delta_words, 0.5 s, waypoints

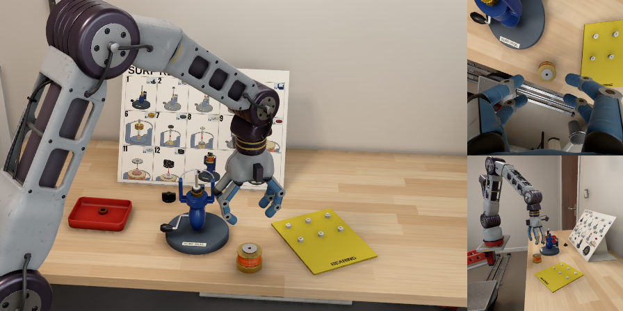R 40 815 1190, -1 100 1, 94 1 34, 63, tips 19 -40 142, 18 39 142, -18 38 141, -18 -38 141. Camera 952, 1 50 87, 100 -1 0

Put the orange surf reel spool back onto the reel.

R right 5 down 74 near 4 ccw 9 close 13t500505492i500493488m500492489r500507489
